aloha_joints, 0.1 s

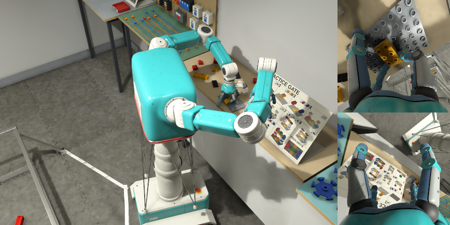R joints 94 78 -59 112 -65 106 141, 383 -292 315, -1 0 -100, -15 99 0, 126, tips 0 -73 123, 72 0 123, 0 72 123, -72 0 123. L joints 79 40 -83 108 -100 78 16, 402 106 25, 1 -1 -100, 37 -93 1, 26, tips 0 19 122, 78 0 121, 0 -20 122, -75 0 121. Torso joints 405. Base. Camera -237 -1363 1375, 14 73 -67, 97 -24 -5
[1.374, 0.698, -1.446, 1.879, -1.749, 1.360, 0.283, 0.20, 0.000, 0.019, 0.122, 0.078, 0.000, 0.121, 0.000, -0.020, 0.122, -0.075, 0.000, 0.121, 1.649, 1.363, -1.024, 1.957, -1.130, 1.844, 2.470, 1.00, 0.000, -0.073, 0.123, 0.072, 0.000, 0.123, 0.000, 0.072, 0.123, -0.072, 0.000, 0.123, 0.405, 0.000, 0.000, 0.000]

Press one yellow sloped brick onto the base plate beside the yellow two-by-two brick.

[1.360, 0.689, -1.457, 1.868, -1.763, 1.350, 0.281, 0.09, 0.000, -0.002, 0.109, 0.078, 0.000, 0.121, 0.000, 0.011, 0.101, -0.075, 0.000, 0.121, 1.649, 1.361, -1.025, 1.954, -1.131, 1.845, 2.468, 1.00, 0.000, -0.073, 0.123, 0.072, 0.000, 0.123, 0.000, 0.072, 0.123, -0.072, 0.000, 0.123, 0.405, 0.000, 0.000, 0.000]
